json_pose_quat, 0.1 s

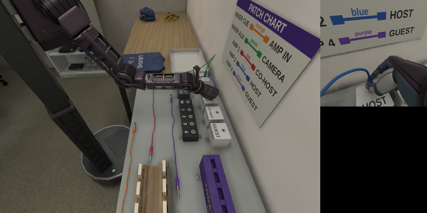R 517 -523 117, 69 17 -71, 24 -97 0, 3, tips 14 27 104, 14 48 105, 6 38 52, -9 36 47, -18 35 42. Base. Camera -52 -793 630, 43 54 -72, 75 -66 -4
{"arm": {"position": [0.517, -0.523, 0.117], "rotation": [0.047, -0.917, -0.110, -0.381], "gripper": 0.003, "thumb": [0.014, 0.027, 0.104], "index": [0.014, 0.048, 0.105], "middle": [0.006, 0.038, 0.052], "ring": [-0.009, 0.036, 0.047], "little": [-0.018, 0.035, 0.042]}, "base": [0.000, 0.000, 0.000]}

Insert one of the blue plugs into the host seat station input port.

{"arm": {"position": [0.516, -0.523, 0.124], "rotation": [0.047, -0.921, -0.110, -0.371], "gripper": 0.002, "thumb": [0.014, 0.026, 0.104], "index": [0.013, 0.049, 0.105], "ring": [-0.009, 0.035, 0.047]}}
